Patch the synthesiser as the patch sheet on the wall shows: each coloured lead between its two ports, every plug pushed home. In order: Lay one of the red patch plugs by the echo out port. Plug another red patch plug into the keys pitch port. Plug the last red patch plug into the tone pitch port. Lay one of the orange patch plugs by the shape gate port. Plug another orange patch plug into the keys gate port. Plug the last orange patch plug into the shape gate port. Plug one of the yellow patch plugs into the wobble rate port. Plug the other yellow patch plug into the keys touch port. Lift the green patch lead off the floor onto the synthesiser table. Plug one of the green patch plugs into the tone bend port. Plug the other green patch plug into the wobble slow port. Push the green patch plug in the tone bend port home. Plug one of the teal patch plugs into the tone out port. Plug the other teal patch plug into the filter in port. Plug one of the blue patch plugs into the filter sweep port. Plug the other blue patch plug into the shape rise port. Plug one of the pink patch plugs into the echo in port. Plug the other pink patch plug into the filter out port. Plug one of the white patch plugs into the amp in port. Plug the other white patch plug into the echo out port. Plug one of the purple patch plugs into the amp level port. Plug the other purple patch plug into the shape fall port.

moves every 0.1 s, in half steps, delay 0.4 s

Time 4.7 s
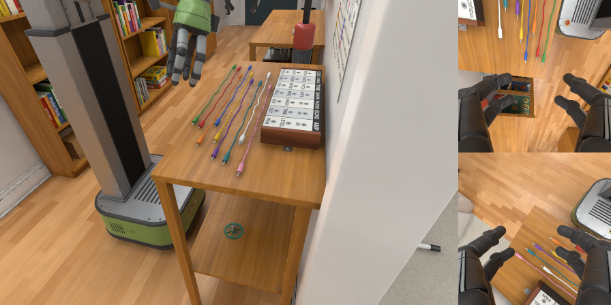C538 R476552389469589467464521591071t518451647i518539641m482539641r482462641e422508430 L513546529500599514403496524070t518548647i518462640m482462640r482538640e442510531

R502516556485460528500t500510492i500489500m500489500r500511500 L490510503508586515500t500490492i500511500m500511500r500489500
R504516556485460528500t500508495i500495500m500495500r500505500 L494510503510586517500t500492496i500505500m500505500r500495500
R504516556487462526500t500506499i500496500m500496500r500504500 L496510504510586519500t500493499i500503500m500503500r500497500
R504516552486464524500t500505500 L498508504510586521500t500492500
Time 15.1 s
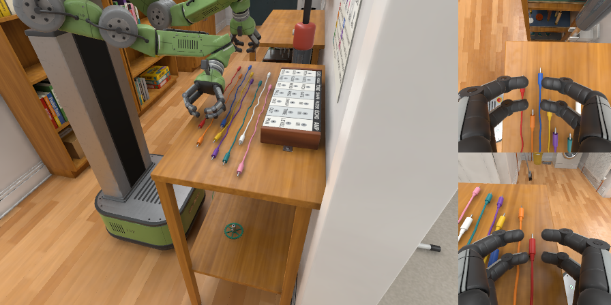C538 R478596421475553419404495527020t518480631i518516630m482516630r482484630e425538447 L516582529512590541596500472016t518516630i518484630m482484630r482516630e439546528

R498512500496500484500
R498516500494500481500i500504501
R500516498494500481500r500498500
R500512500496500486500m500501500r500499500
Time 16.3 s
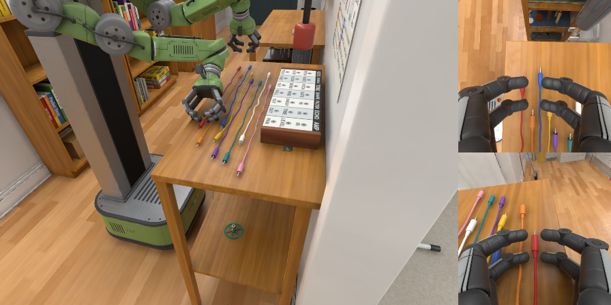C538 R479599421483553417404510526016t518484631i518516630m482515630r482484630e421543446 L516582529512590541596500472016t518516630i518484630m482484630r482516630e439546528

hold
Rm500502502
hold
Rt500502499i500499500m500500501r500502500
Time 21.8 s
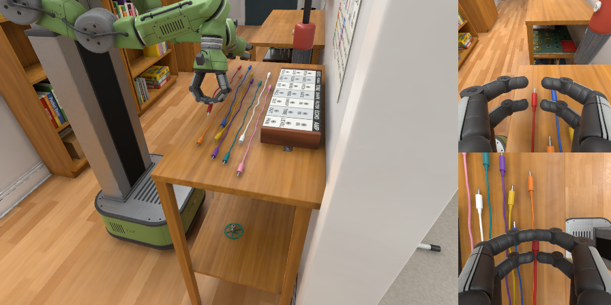C538 R485589425491594467404500527000t518496631i518505631m482510630r482492631e415538439 L510588531522553582596505472016t518516630i518484630m482484630r482516630e435552526

L498516500
L498506500
hold
hold
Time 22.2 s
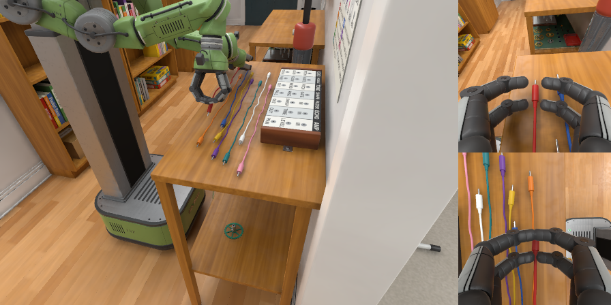C538 R485589425491594467404500527000t518496631i518505631m482510630r482492631e415538439 L510598532520553582595509471016t518516630i518484630m482484630r482516630e436554526

L496502500t500503500i500497500m500497500r500503500
L494502501t500509501i500492500m500492500r500510501
L492502503t500510500i500490500m500490500r500513500
L492502501t500507501r500514501
L494502501t500503500r500513501
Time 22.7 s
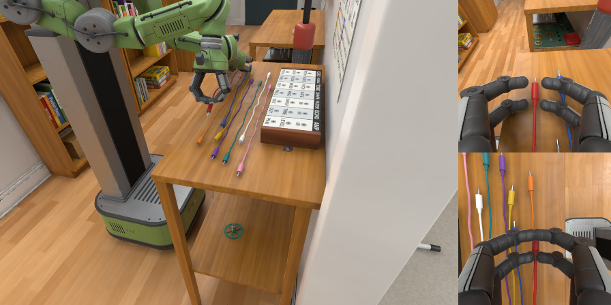C538 R485589425491594467404500527000t518496631i518505631m482510630r482492631e415538439 L510599532521553582595508471016t518516630i518484630m482484630r482516630e436554526

L494502503r500510502
Lr500508502
L496500502
L496492500r500506503
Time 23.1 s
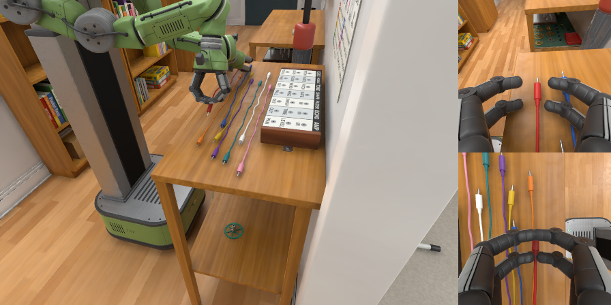C538 R485589425491594467404500527000t518496631i518505631m482510630r482492631e415538439 L509599532521553582595508471034t518525631i518475631m482475631r482524629e435554527

L496484500r500504503
L498486502r500498501
R498498500 L498492502r500494499
L498496500r500494499
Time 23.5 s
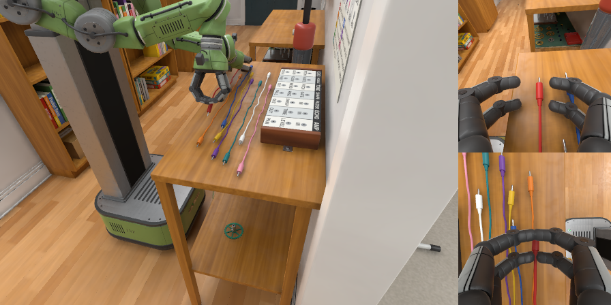C538 R485589425491594467404500527000t518496631i518505631m482510630r482492631e415538439 L508599533521553582595508471037t518526631i518474631m482473631r482529629e434554527

hold
Lr500498500
hold
hold
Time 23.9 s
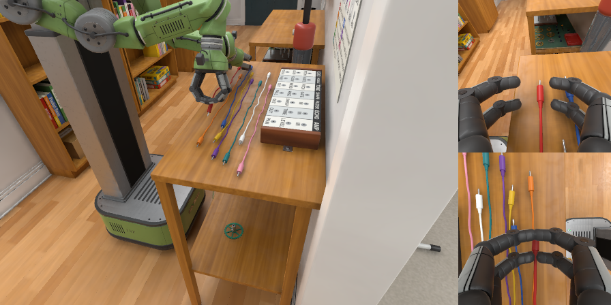C538 R485589425491594467404500527000t518496631i518505631m482510630r482492631e415538439 L508597533521553582595508471037t518526631i518473631m482473631r482531631e434554527

hold
hold
hold
hold
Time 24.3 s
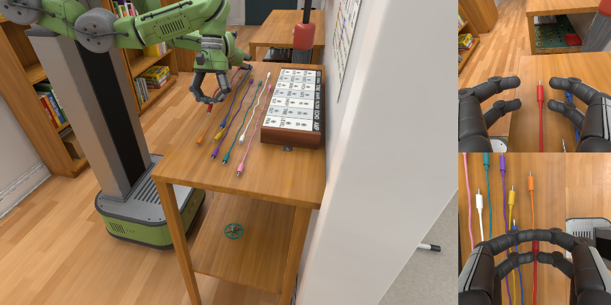C538 R485589425491594467404500527000t518496631i518505631m482510630r482492631e415538439 L508597533521553582595508471037t518526631i518473631m482473631r482527631e434554527

Lt500496500i500504500m500504500r500495500
Lt500491500i500510500m500510500r500490500
Lt500497499i500505498m500505498r500494498
Lt500502500i500501500m500501500r500499500
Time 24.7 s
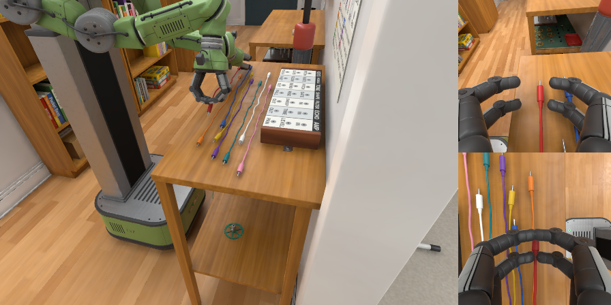C538 R485589425491594467404500527000t518496631i518505631m482510630r482492631e415538439 L508597533521553582595508471037t518526631i518473631m482473631r482527631e434554527

Lt500499500i500503500m500503500r500496500
Lt500498500i500504501m500504501
Lt500495500
Li500501500m500501500r500499500
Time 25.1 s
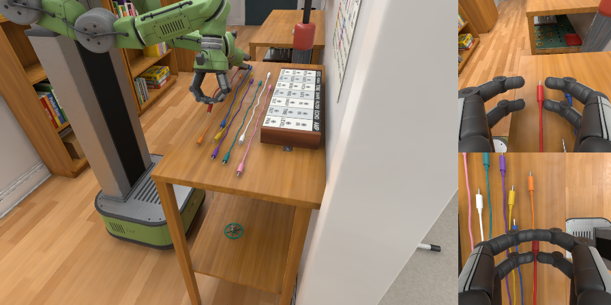C538 R485589425491594467404500527000t518496631i518505631m482510630r482492631e415538439 L508597533521553582595508471024t518520631i518480630m482480630r482520631e434554527

Lt500492496i500511494m500511494r500489494
Lt500501500i500501500m500501500r500499500
Lt500499500i500502500m500502500r500498500
Lt500501502i500496503m500496503r500505503
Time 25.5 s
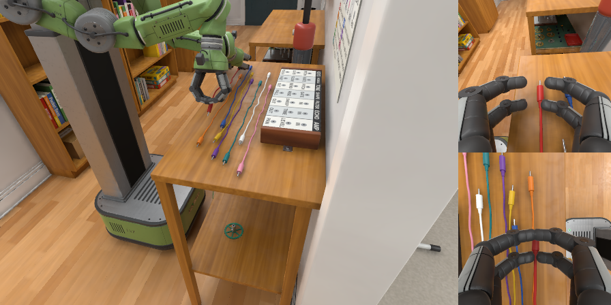C538 R485589425491594467404500527000t518496631i518505631m482510630r482492631e415538439 L508597533521553582595508471021t518520630i518483631m482483631r482517631e434554527

L500502500500500498500
L502508498499500494500
L506512497497500490500
L506516497497500490500
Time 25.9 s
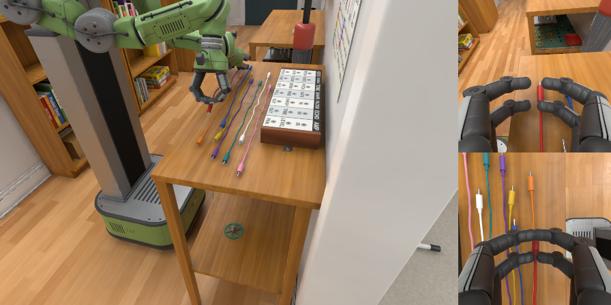C538 R485589425491594467404500527000t518496631i518505631m482510630r482492631e415538439 L508597533521553582595508471014t518517630i518487629m482487629r482513629e434554527

L504516500499500492500
L504506500499500494500
Lr500502501
hold
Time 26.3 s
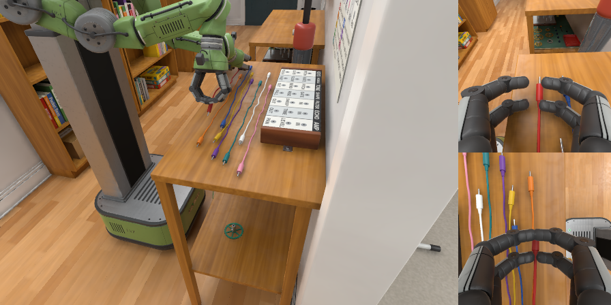C538 R485589425491594467404500527000t518496631i518505631m482510630r482492631e415538439 L509598532523553582596504471015t518516630i518485631m482485631r482514629e434554527

hold
Lt500495500i500504500m500504500r500496501
Li500505500m500505500
Li500505500r500495500
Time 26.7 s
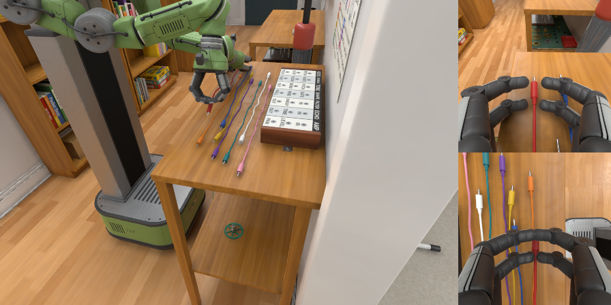C538 R485589425491594467404500527000t518496631i518505631m482510630r482492631e415538439 L510600532525553581596500471015t518516630i518485631m482483630r482515630e434555527

Lt500497500i500505500m500505500r500495500
Lt500497500i500505500m500505500r500495500
Lt500497500i500505500r500495500
Lt500496500i500505500m500505500r500495500
Lt500496500m500502500r500499500
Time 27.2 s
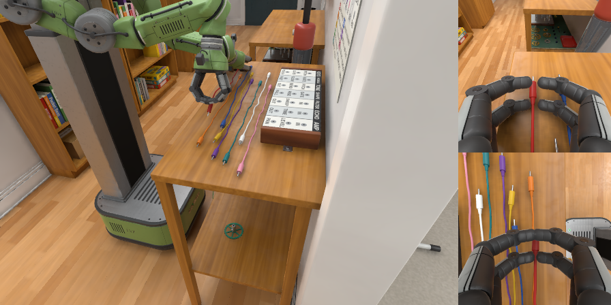C538 R485589425491594467404500527000t518496631i518505631m482510630r482492631e415538439 L510600532525553581596500471006t518511630i518489631m482487630r482512631e434555527

Lt500496500i500506500m500499500r500501500
Lt500495500i500506499r500501500
Lt500495499
Lt500494499m500500501
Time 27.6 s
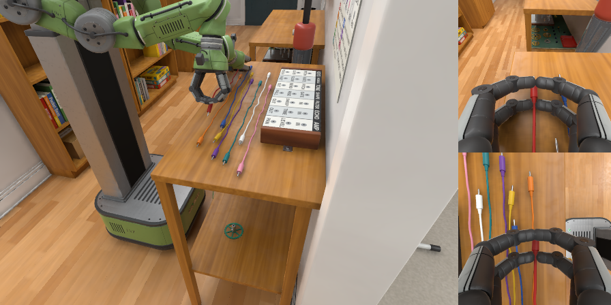C538 R485589425491594467404500527000t518496631i518505631m482510630r482492631e415538439 L510600532525553581596500471000t518507631i518494631m482491631r482509631e434555527

Lt500495496i500510494m500506498r500494498
Lt500488490i500520485m500515491r500485491
Lt500482484i500528476m500524483r500476483
Lt500480482i500531471m500527478r500473478
L498502500i500531472
R500498500 L498496500498500500500
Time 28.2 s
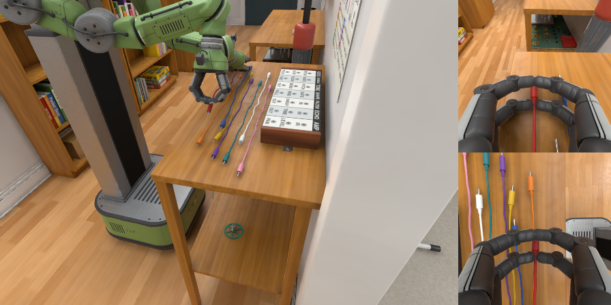C538 R485589425491594467404500527000t518496631i518505631m482510630r482492631e415538439 L510600532525553581596500471000t518505633i518494633m482491630r482509630e434555527

R502498500502504500500 L498486500496498500500i500530473
R504496498504506498500 L502478500492496501500
R504496498502506498500 L506476499486496502500
R504496498502508500500 L508480499480494504500
R504498498504508500500 L510482499476492505500
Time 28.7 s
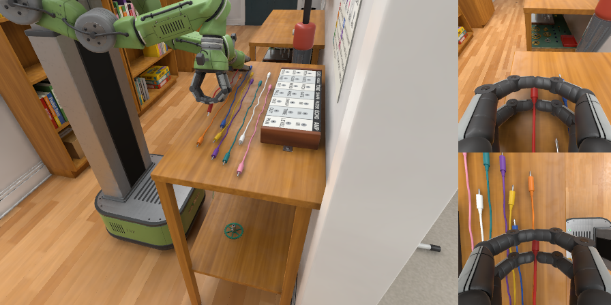C538 R486589425491594467404500528000t518496631i518505631m482510630r482492631e415538439 L510599532524554581596500471000t518504631i518495632m482491630r482509630e434555527

R506496497504508498500 L512484497472492505500
R504496500502508498500 L512484497472492505500
R504496500502508500500 L510484497472492505500
R504498498502508500500 L510484497472492503500
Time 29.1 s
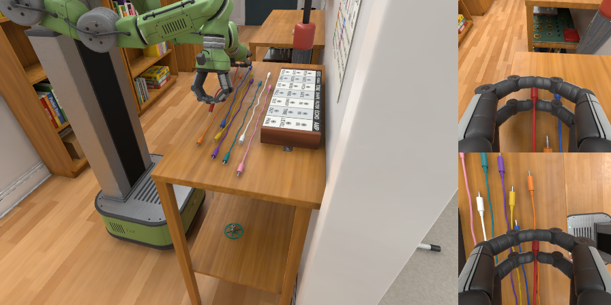C538 R487588425489595470406500533000t518496631i518505631m482510630r482492631e417538439 L511595531520564574597499475000t518504631i518495632m482491630r482509630e434553527

R506496497504508498500 L512484497472492503500
R506496497504508498500 L512484497472492505500
R506496497502508498500 L510484497472490505500
R504496498502508498500 L510484497474490505500
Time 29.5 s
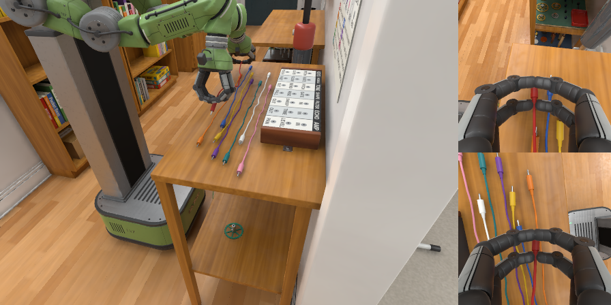C538 R488588424488595473408500539000t518496631i518505631m482510630r482492631e419538439 L514592530513579560598498481000t518504631i518495632m482491630r482509630e437551527

R504496498504508498500 L510484497474492505500
R506494499506510497500 L511484495472490503500
R508492501506516495500 L511484491474486501500
R510490503509522491500 L511486487476482501500
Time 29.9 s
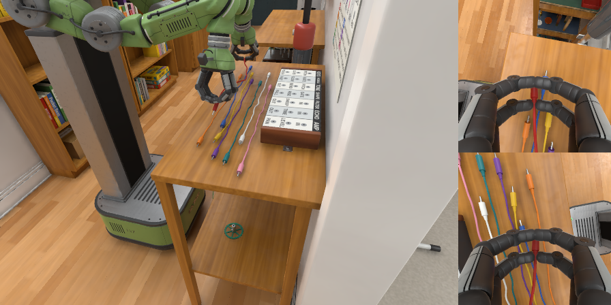C538 R490587424488596475410500544000t518496631i518505631m482510630r482492631e421538438 L516590529507590544599498488000t518504631i518495632m482491630r482509630e440547528

R513488507511526487500 L508486485478476498500
R517484506513530487500 L508484483479472496500
R517484508515532486500 L508484479479470494500
R517484508514532484500 L510484477479468494500
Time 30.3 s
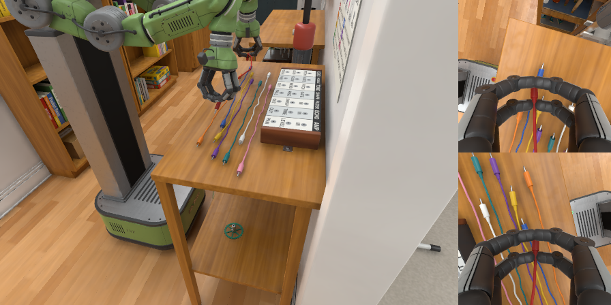C538 R492586424489597480415501553000t518496631i518505631m482510630r482492631e422537438 L519587527502597526600499498000t518504631i518495632m482491630r482509630e444543528

R515486508514532484500 L510486477481468494500
R515484508514532484500 L510484477481468494500
R517484508514532484500 L510484477479468494500
R519486510514532482500 L512484477481470494500
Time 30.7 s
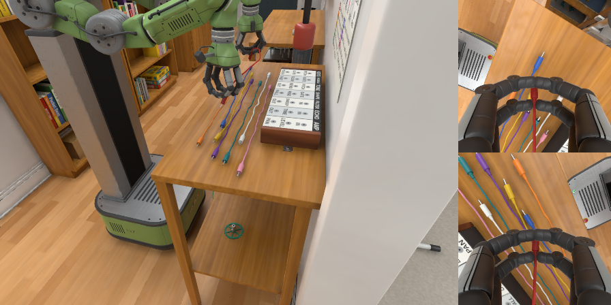C538 R496583426496600492430503571000t518496631i518505631m482510630r482492631e424539436 L521584522501599510598497519000t518504631i518495632m482491630r482509630e446539529

R521488510512532483500 L512488477481470494500
R521490508510530483500 L514488476483470492500
R525492507510528479500 L516490476485472490500
R525498507510526477500 L518492476487474487500
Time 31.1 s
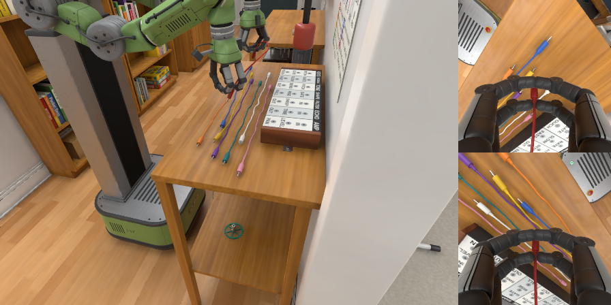C538 R500580428507600502449502586000t518496631i518505631m482510630r482492631e424543435 L524581517504600497590498543000t518504631i518495632m482491630r482509630e447537530

R527498507508526477500 L518494476489474487500
R527498507506526477500 L519494476491474487500
R529498507508526477500t500519484i500471475m500477482r500525478 L519496476491476487500
R529498507508528477500 L521496476491476487500
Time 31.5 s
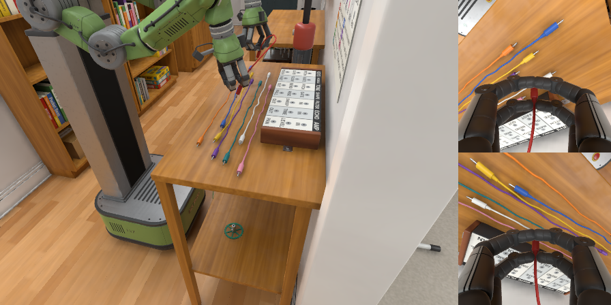C538 R506578430522597507470500595000t518496631i518505631m482509630r482493631e423548435 L528579511512598486579499562000t518504631i518495632m482491630r482509630e446537530

R529498507508528477500 L521494476491474487500
R527498507508526477500 L521494474491474487500
R529498507508526477500 L521496476490474485500
R529496507508526477500m500477481 L521494476490474485500
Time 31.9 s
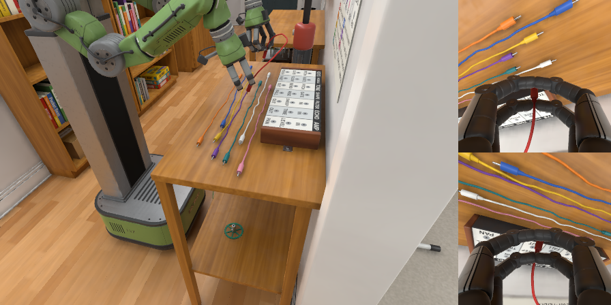C538 R513578432539592506489498599000t518496631i518505631m482506628r482495630e420554435 L533578506524596483565497576000t518504631i518495632m482491630r482509630e445539530

R529496509508526477500e492508501 L521496476491476487500e497516494
R527496507506524477500e485506506 L523494473491476487500
R523498506504520481500e487506505 L525496475493476489500
R515498504504516485500e492504503 L532496476495480489500
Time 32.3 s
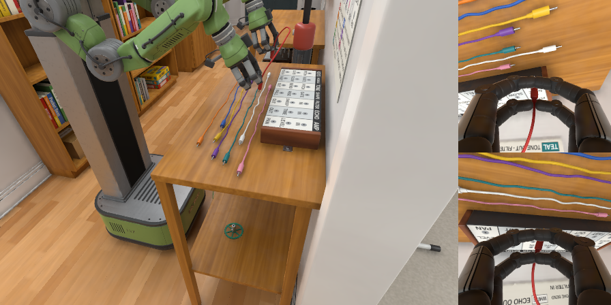C538 R520578433554584501509493599000t518496631i518505631m482506628r482495630e417557437 L538577500537591482549497587000t518504631i518495632m482491630r482509630e443541529

R506498501i500472476m500477482r500524479e496504502 L542500479495488492500
Rt500517487i500474480m500480486r500521483e500504500 L550502480495492494500e521498492
Rt500514489i500477483m500484489r500518486e500500500 L556502482e548490483
Rt500512491i500481487m500487492r500515489 L560504481
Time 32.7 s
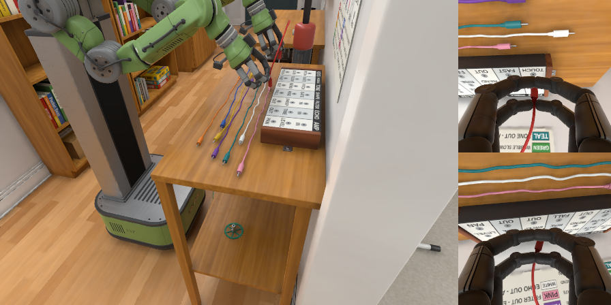C538 R526577434565576494524487596000t518496631i518505631m482506628r482495630e414559438 L544576495547587484532499595000t518504631i518495632m482491630r482509630e444543527

Rt500510493i500484490m500490494r500511492 L561504483
Rt500507495i500488493m500494496r500508494 L555508486
Rt500505497i500492496m500498499r500504497 L547510487
L535512490
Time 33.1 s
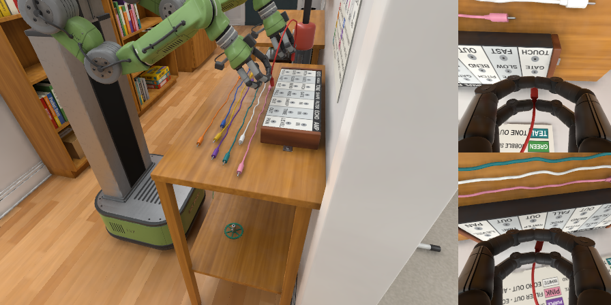C538 R527577434567574493525486596000t518495631i518505631m482506629r482495630e414559438 L556577490551585485527501596000t518504631i518495632m482491630r482509630e452542524

L521512494
Rt500506496i500490494m500497498 L512510497
Rt500507496m500496498r500505497
Rt500506496i500492494m500496498r500504497
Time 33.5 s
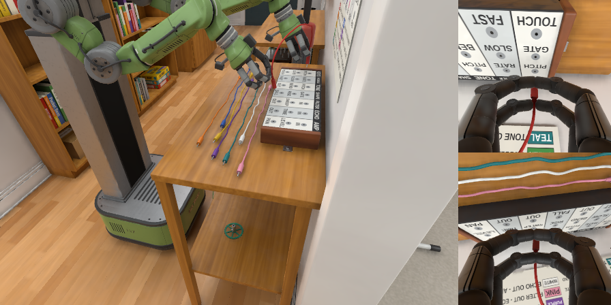C538 R527577434567574493525486596000t518494632i518505632m482506629r482496629e414559438 L568579487550585485527501596000t518504631i518495632m482491630r482509630e463539521

Rt500503497i500496497m500501500r500501499
Ri500497497r500500499
Rt500502498
Rt500502498m500499500r500501499
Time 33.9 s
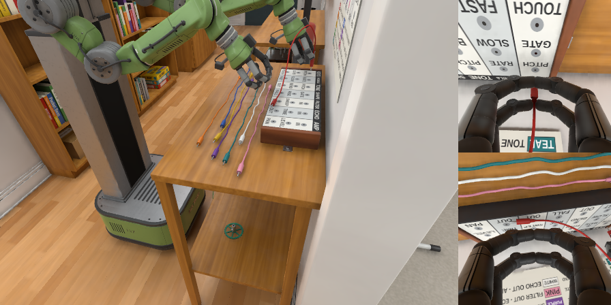C538 R527577434567574494525486596000t518494632i518505632m482507629r482495630e414559438 L571581486551585485528501596000t518504631i518495632m482491630r482509630e466539520

Ri500497497
hold
Rm500498499
Ri500497498r500502499
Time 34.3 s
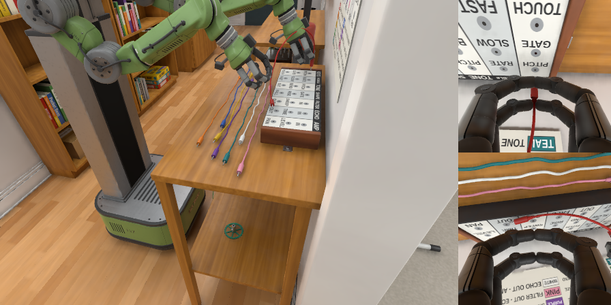C538 R527577434567574494525486596000t518494631i518506631m482508629r482494629e414559438 L571581486551585485528501596000t518504631i518495632m482491630r482509630e466539520

hold
Rt500501499
L496502500504500498500
L492508503506502495500
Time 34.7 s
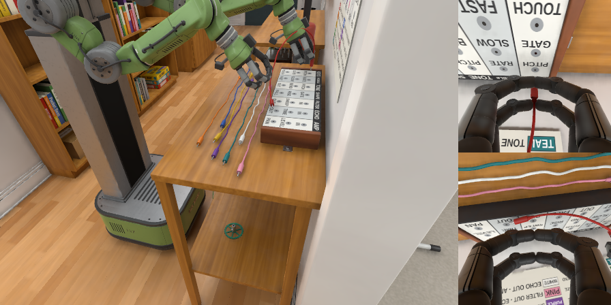C538 R527577434567574494525486596000t518494631i518506630m482508629r482494629e414559438 L571581486551585485528501596000t518504631i518495632m482491630r482509630e466539520

L492510501504502496500
L496510500502500498500
L498510500
L498510500
L498508500
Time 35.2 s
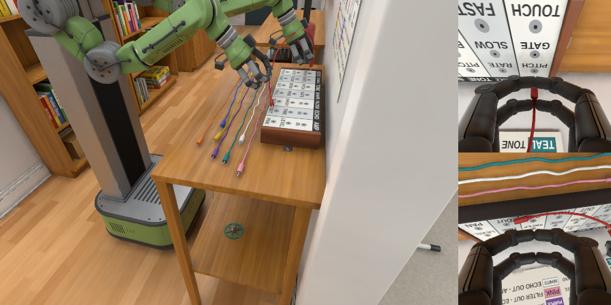C538 R527577434567574494525486596000t518494630i518506630m482508629r482495629e414559438 L570582486552584486528498596000t518504631i518495632m482491630r482509630e465540520

Ri500498499 L498508500
L498508500
L498510500
L498510500
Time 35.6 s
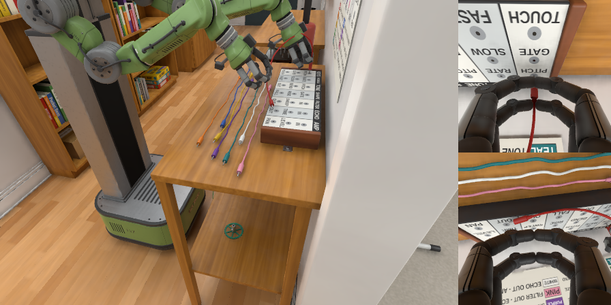C538 R527577434567574494525486596000t518494630i518506630m482508629r482495629e414559438 L570584486553584487528497596000t518504631i518495632m482491630r482509630e464541520

hold
Rt500501499
hold
hold
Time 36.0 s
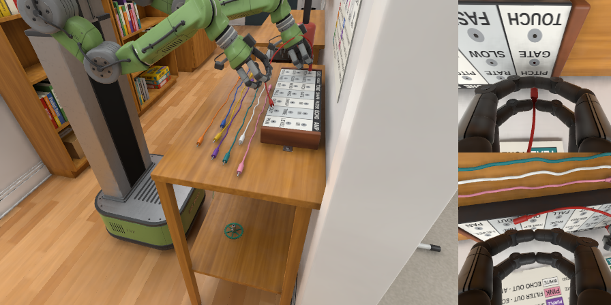C538 R527577434567574494525486596000t518494630i518506630m482508629r482495629e414559438 L570585486553584487528497596000t518504631i518495632m482491630r482509630e464541520

L496510500
L498518500
L498526500
L496532502
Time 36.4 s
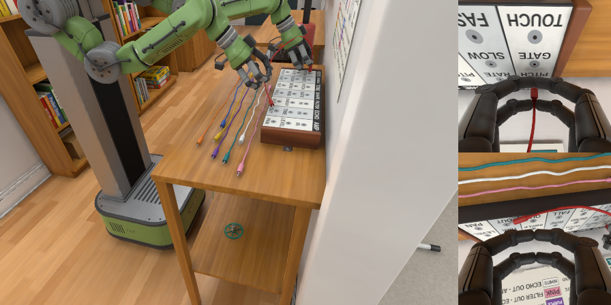C538 R527577434567574494525486596000t518493630i518506630m482508629r482495629e414559438 L570586486553584487528497596000t518504631i518495632m482491630r482509630e464542520

L494534503m500527479
L494532503
L492530503r500472479
L490528503
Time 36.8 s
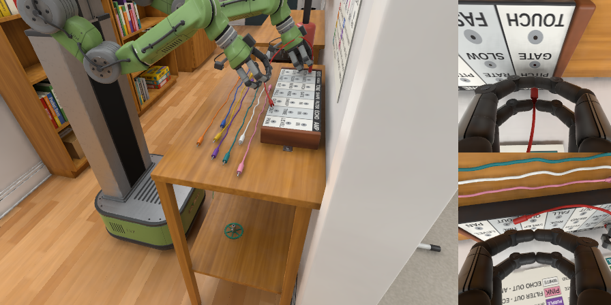C538 R527576434567574494525486596000t518493630i518506630m482508629r482495629e414559438 L570587486554583487528497596000t518504631i518495632m482491629r482509630e464542520

L492520503
L494512503
L496506502
L496502500
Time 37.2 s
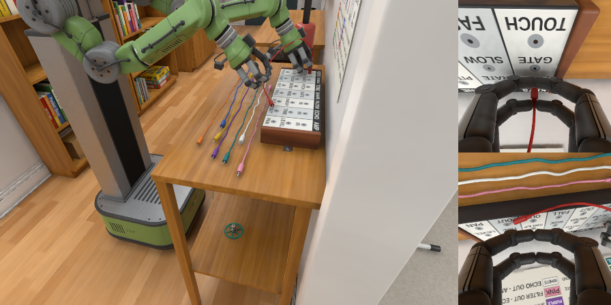C538 R527577434567574494525485596000t518493630i518506630m482508629r482495629e414559438 L570588486555582486528497596000t518504631i518495632m482491629r482509630e464543520

L496500500
hold
hold
Rt500500499i500499499m500499500r500501500 Lt500483485i500527476m500525481r500475480
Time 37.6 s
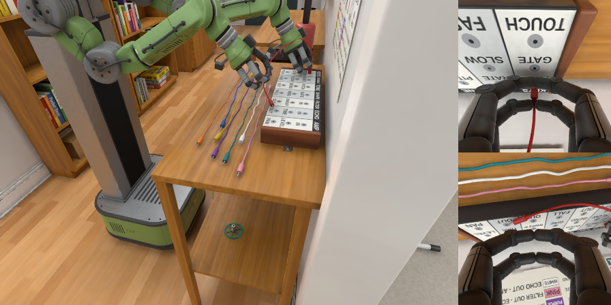C538 R527577434567574494525485596000t518493630i518506630m482508629r482495629e414559438 L570588486554583487528497596000t518504631i518495632m482491630r482509630e464542520

Rt500495500i500505500m500503501r500496501 L498502500t500494493i500514488m500514491r500486490
Rt500490500i500511500m500507501r500491501 Lt500507499i500496497m500499498r500501498
Rt500489501i500511501m500507501r500490501 Lt500511500i500489499m500493500r500507500
Rt500493500 Li500489500m500492500r500508500
Rt500498500i500503500m500503500 Lm500492502r500508502
Lm500497501r500503501
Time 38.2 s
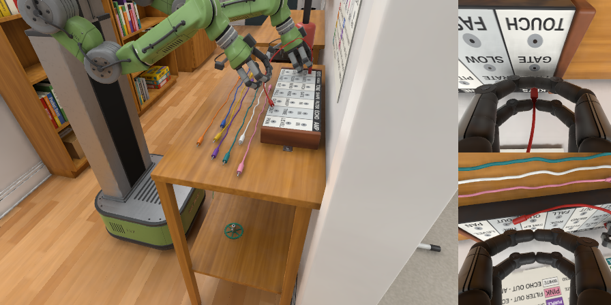C538 R527577434567574494525486596000t518492630i518507630m482508630r482494630e414559438 L570588486553584487528497596000t518505631i518496631m482491630r482509630e464542520

Rt500501500 Lm500500501
R493498489498498502500i500499500 L494494501m500501500r500499500
R482494466497492508500t500501500 L490486503
R470490443498486514500 L479480506
